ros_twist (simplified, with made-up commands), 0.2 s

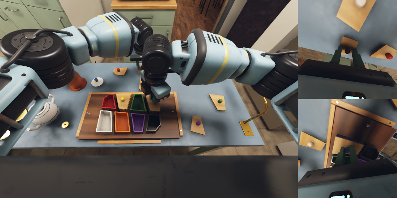R 449 -20 809, -1 0 -100, -86 -51 1, 14. L 683 34 765, 19 1 -98, -8 100 0, 32. Base. Head 0 58. Camera 211 0 1200, 52 0 -85, 0 -100 0

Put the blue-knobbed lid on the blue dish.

right_twist: {linear: {x: 0.000, y: 0.000, z: -0.005}, angular: {x: 0.00, y: 0.00, z: 0.00}}
right_gripper: {position: 0.026}
left_twist: {linear: {x: 0.000, y: 0.000, z: 0.000}, angular: {x: 0.00, y: 0.00, z: 0.00}}
left_gripper: {position: 0.000}
cmd_vel: {linear: {x: 0.000, y: 0.000}, angular: {z: 0.00}}
head: {pan: 0.00, tilt: 0.00}
